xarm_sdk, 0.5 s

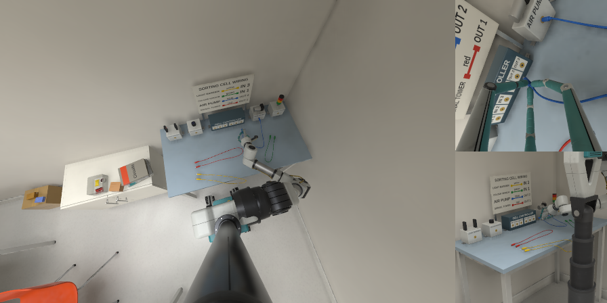R 570 -298 70, 81 -12 -57, -57 8 -82, 7, tips 0 -14 200, 7 2 198, -8 2 198. Base. Camera 28 -24 1180, 35 -9 -93, -27 -96 0
arm.set_servo_cartesian([570.5, -298.3, 70.3, -125.1, -0.1, -98.4])
arm.set_gripper_position(33)
arm.move_thumb(0.0, -14.2, 199.6)
arm.move_index(7.2, 2.1, 198.0)
arm.move_middle(-7.6, 1.9, 198.1)
base.move(0.0, 0.0, 0.0)

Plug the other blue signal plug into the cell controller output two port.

arm.set_servo_cartesian([626.5, -280.1, 46.3, -127.7, 0.1, -90.8])
arm.set_gripper_position(27)
arm.move_thumb(0.0, -14.3, 199.5)
arm.move_index(-6.9, 1.3, 193.3)
arm.move_middle(6.4, 0.0, 193.4)
base.move(0.0, 0.1, 0.0)
